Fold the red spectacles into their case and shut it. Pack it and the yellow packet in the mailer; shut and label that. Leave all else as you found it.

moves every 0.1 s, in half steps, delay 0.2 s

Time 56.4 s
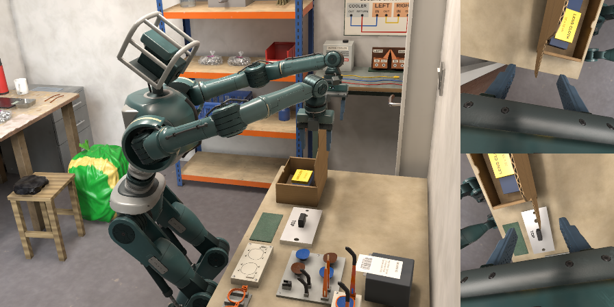C525 R556680631504599510594500467070e488634589 L581681701490596473406500533069e517646737

L498498498
hold
hold
hold
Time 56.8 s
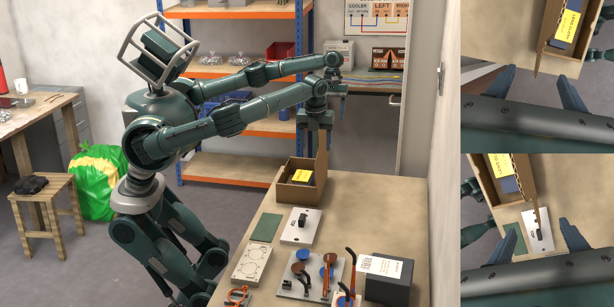C525 R556680631504599510594500467070e488634589 L581681700491596473406500533069e517646738

R502518500500500500497 L496518494498500500497
R502536502 L493538488
R502546502500502502497 L491550485500500502497
R502550502 L491552483e499520518
R502544502500500500497 L493546484498500500497e501516516
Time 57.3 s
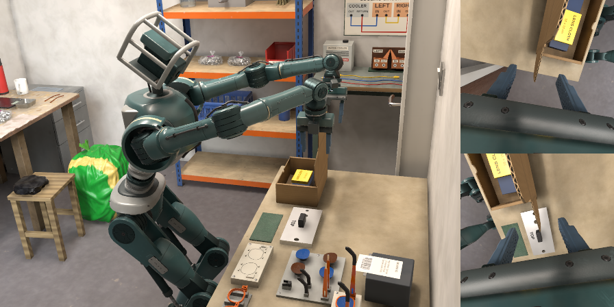C525 R557685631503599510594500467064e489637588 L580686699491596472406500533063e517649742

R502536504 L495536490
R500520502500500500497 L496520496500500500497
L498506498
R500500500500500498497 L500500498500500500497
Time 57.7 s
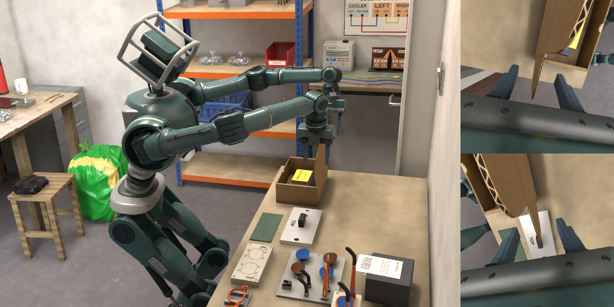C525 R557694632503599510594501466058e490640588 L579695696490596472406500533057e517652745

hold
R500498500500500500497 L500500500500500500497
hold
R500500500500500500497 L500500500500500500497
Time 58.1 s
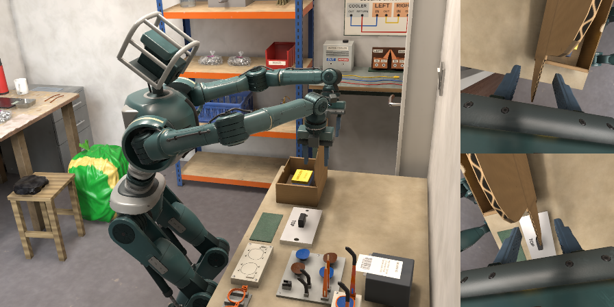C525 R557694632504599510594500466052e490640587 L578695695490596472406500533051e517652745

hold
R500500500500500500497 L500500500500500500497
hold
R500500500500500500497 L500500500500500500497
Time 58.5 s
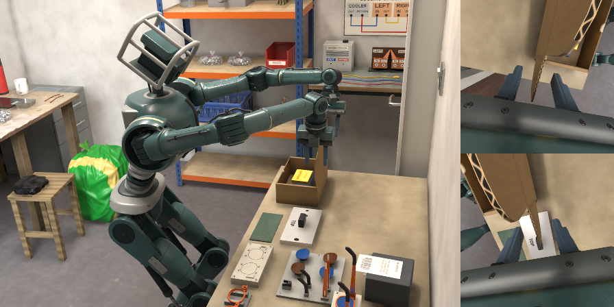C525 R557694632504599510594500466046e490640587 L578695696490596472406500533045e517652745

hold
R500500500500500500497 L500500500500500500497
hold
R500500500500500500497 L500500500500500500497
